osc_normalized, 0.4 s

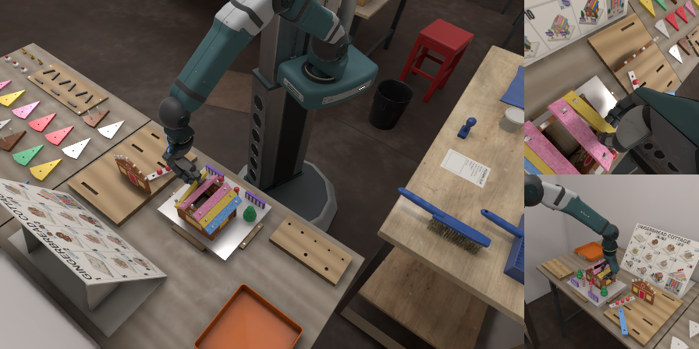R 187 -527 119, 52 33 -79, -70 -36 -61, 18, tips 15 28 124, 21 60 125, 4 61 125. Base. Camera 766 -730 941, -49 37 -79, 53 85 7

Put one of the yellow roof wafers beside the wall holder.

[0.012, 0.010, 0.039, -0.054, 0.008, -0.159, 0.94, 0.000, 0.000, 0.000, 0.000, 0.000, 0.000, 0.000, 0.000, 0.000, 0.000, 0.000, 0.000]
